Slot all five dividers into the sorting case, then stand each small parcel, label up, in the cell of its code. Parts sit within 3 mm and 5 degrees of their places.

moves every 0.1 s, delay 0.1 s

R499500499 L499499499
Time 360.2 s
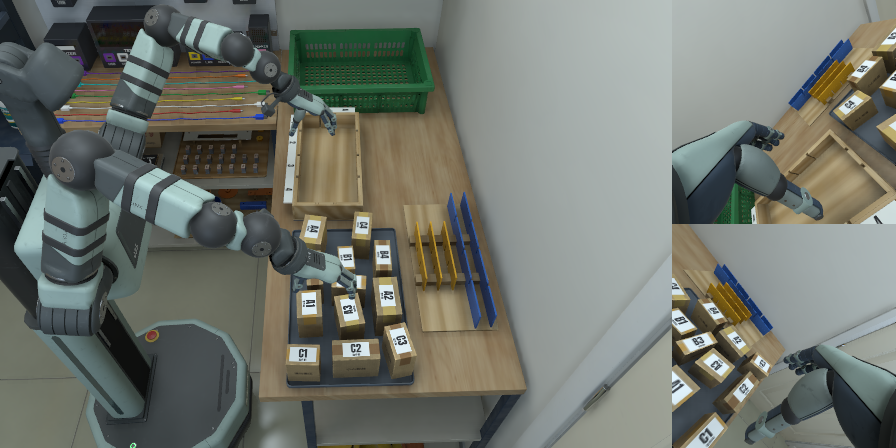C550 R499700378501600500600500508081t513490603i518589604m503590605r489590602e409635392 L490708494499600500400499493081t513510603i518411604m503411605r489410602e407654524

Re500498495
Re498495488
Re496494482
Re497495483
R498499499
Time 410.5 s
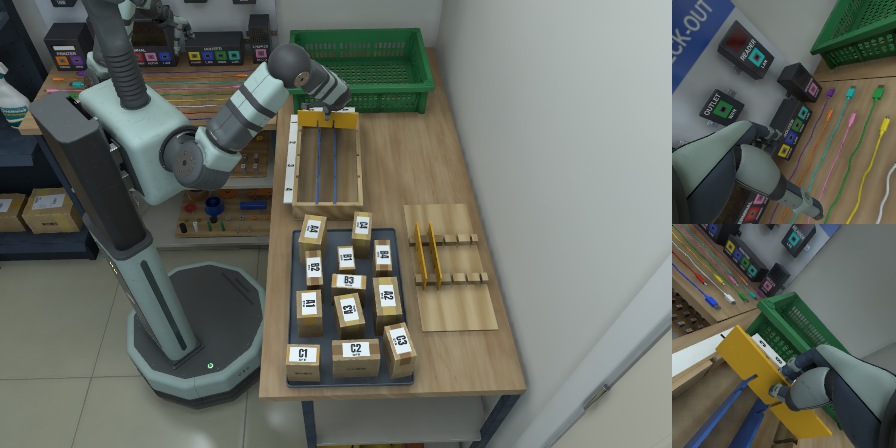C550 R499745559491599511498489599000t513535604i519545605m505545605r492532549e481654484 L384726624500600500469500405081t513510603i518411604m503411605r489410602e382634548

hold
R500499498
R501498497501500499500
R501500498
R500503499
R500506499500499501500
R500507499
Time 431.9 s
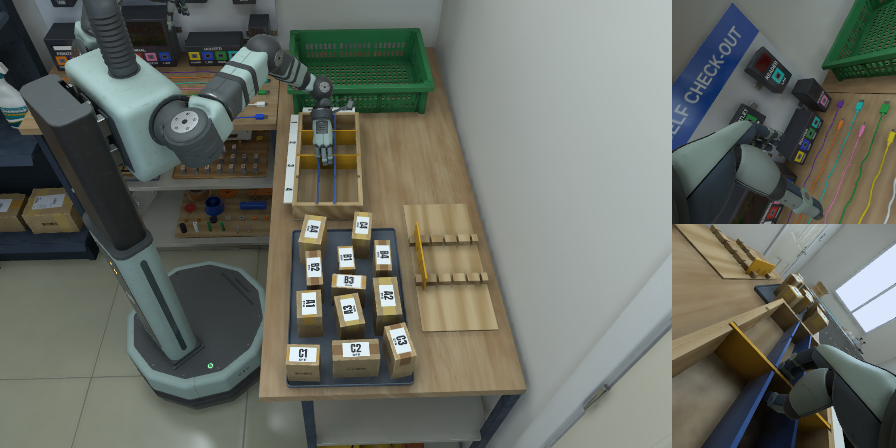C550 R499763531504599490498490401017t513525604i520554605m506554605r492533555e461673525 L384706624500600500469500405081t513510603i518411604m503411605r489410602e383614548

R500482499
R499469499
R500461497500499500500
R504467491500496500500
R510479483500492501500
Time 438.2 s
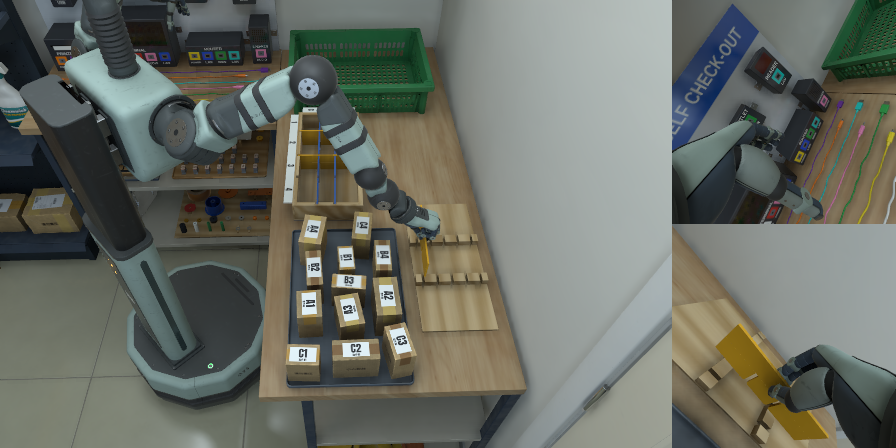C550 R559745445509600501600491504000t513533604i519544605m506543605r492534550e493643457 L384706624500600500469500405081t513510603i518411604m503411605r489410602e383614548

hold
R499499500i496484491r500501498
hold
hold
hold
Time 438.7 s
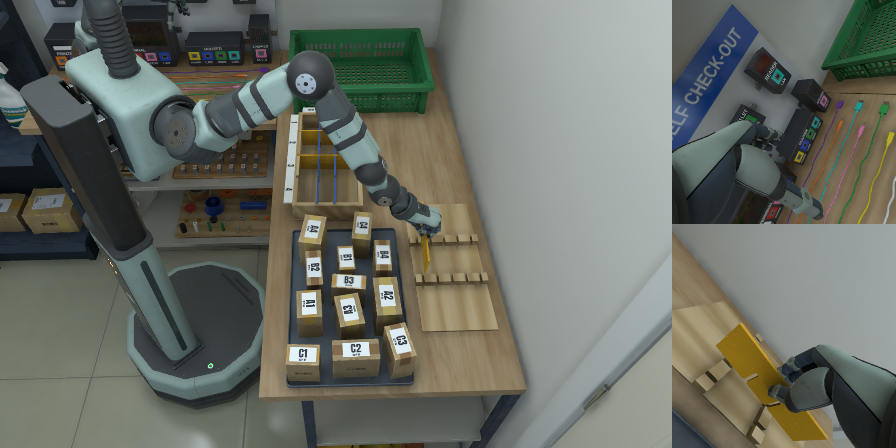C550 R559744445509600501600491503000t513533604i520544605m505543605r492534548e492642457 L384706623500600500469500405081t513510603i518411604m503411605r489410602e383614548

R498498500m499482488r500501499
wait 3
Rr500497502
hold
Rr500497502
hold
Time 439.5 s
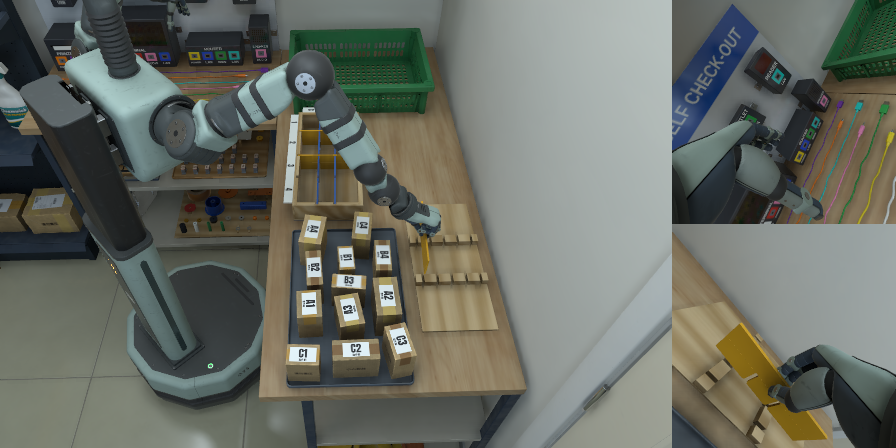C550 R559744445509600501600491504000t513533604i520544605m505543605r492532549e492642457 L384706623500600500469500405081t513510603i518411604m503411605r489410602e383614548

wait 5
R493494506500496500500
R486490513500491500500
R475491525500482499500
R464496536501475499500
R457499544501469499500
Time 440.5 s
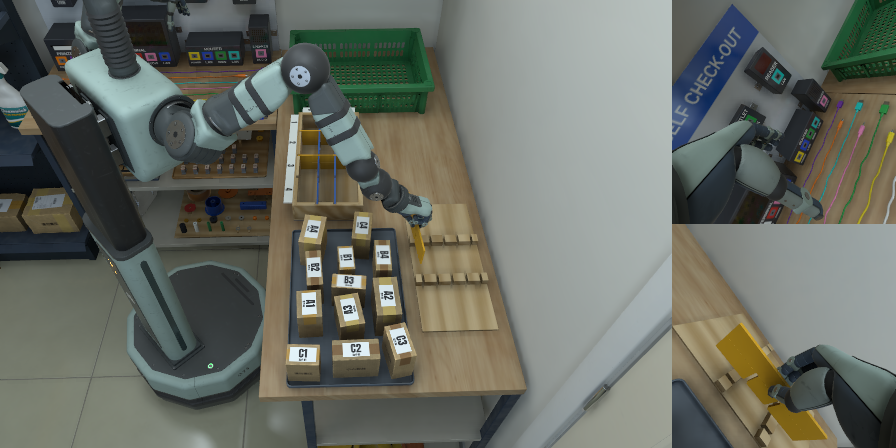C550 R550741455509600503596490526000t513533604i520544605m505543605r492532549e489638458 L384706624500600500469500405081t513510603i518411604m503411605r489410602e383614548

R455499548501466500500
R453499549501464500500
R453499549501464500500
R453499549501464500500
R453499550501465500500
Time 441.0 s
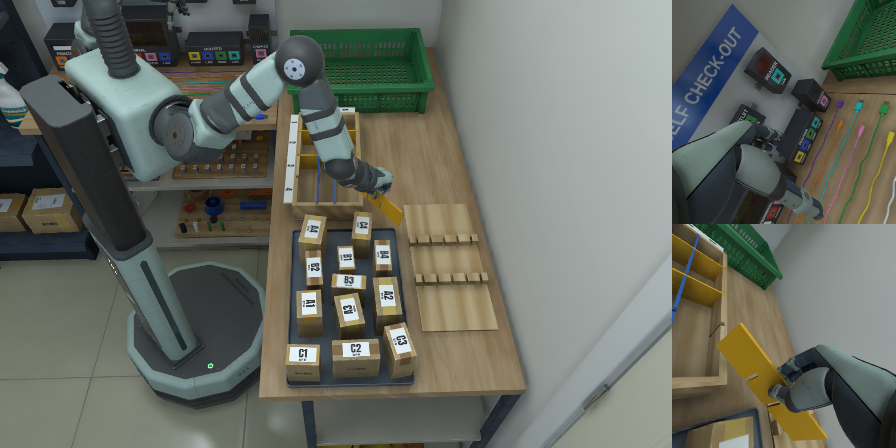C550 R529741477507599508568489573000t513533604i520544605m505543605r492532549e488635459 L384706623500600500469500405081t513510603i518411604m503411605r489410602e383614548

R453499549501465501500
R453499548501465501500
R456500545501467501500
R460501541501470501500
R470506531501478500500
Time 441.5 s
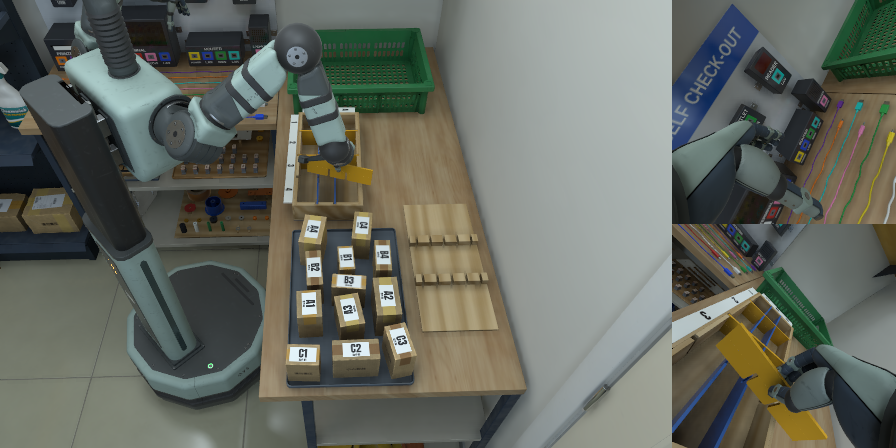C550 R504742504499599511508489599000t513533604i520544605m505543605r492532549e486635471 L384706624500600500469500405081t513510603i518411604m503411605r489410602e383614548

R481510519501486500500e504512518
R491508508
R497503502
hold
R499499499500500500500
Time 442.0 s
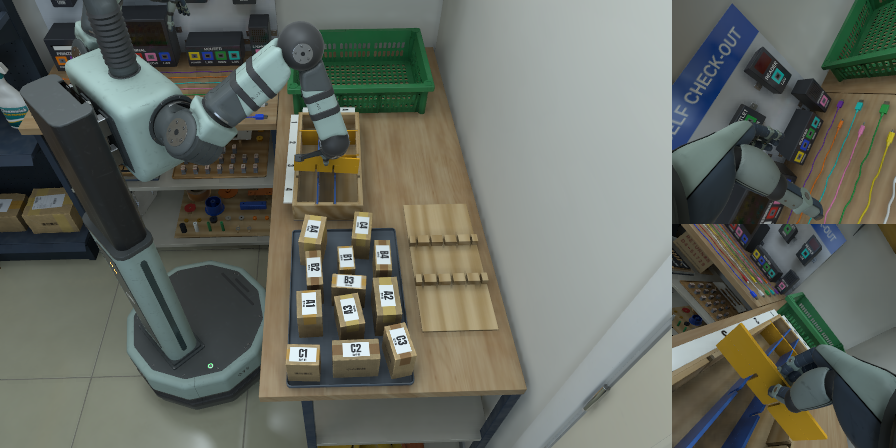C550 R499745510498599512496488599000t513533604i520544605m505543605r492532549e487638476 L384706624500600500469500405081t513510603i518411604m503411605r489410602e383614548

R499499499
R501499498
R503499496499499500500
R502501496
R500503498
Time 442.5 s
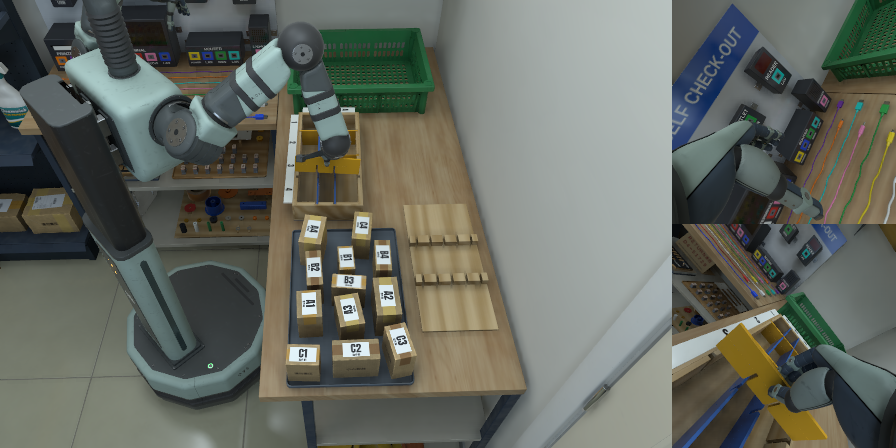C550 R500745509498599511495489599000t513533604i520544605m505543605r492532549e487638476 L384706624500600500469500405081t513510603i518411604m503411605r489410602e383614548

R499506499500500501500
R499507500
R500507500
R501505500
R501503499
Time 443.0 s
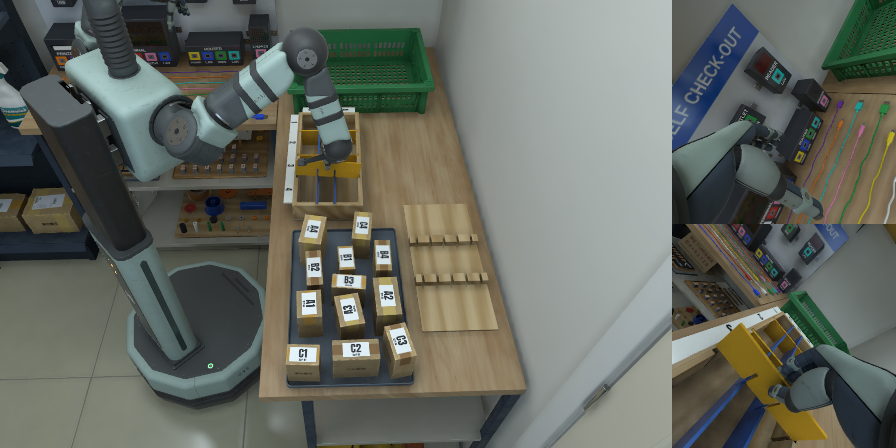C550 R500748509496599511495489599000t513533604i520544605m505543605r492532549e490642476 L384706624500600500469500405081t513510603i518411604m503411605r489410602e383614548

R501502500
R499502500500500499500
R498504500500500497500
R497506499500500496500
R497507499500500497500
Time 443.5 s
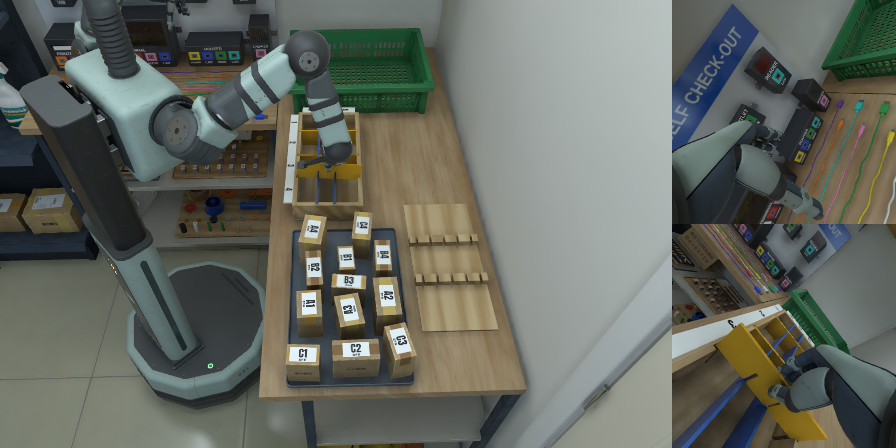C550 R500750509499599511495489599000t513533604i520544605m505543605r492532549e490643476 L384706624500600500469500405081t513510603i518411604m503411605r489410602e383614548

R498505499
hold
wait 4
R500500499
hold
hold
